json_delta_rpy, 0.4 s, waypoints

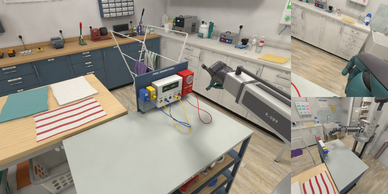R 682 -256 183, 37 2 -93, 3 -100 -1, 27, tips 16 16 107, 16 80 107, 6 36 87, -8 31 78, -19 32 71. Base. Camera 87 557 708, 74 -41 -53, -51 -86 -4

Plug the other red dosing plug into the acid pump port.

{"done": true}
